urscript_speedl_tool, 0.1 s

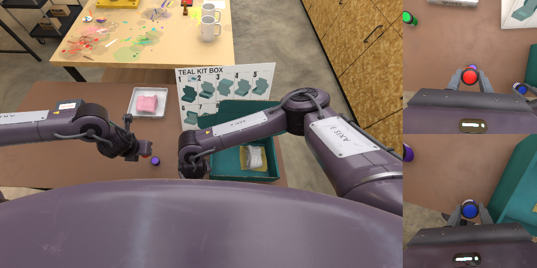R -22 682 153, 0 99 10, 92 -4 40, 38. L -222 593 226, 2 97 26, 100 -1 -5, 39. Base. Camera 740, 0 89 45, 100 0 0

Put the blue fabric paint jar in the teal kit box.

speedl(in_tool([0.021, 0.022, -0.144, 0.00, 0.00, 0.00]), a=5) # right
rq_move(255) # right
speedl(in_tool([0.000, 0.000, 0.000, 0.00, 0.00, 0.00]), a=5) # left
rq_move(255) # left
set_base([0.000, 0.000, 0.00])
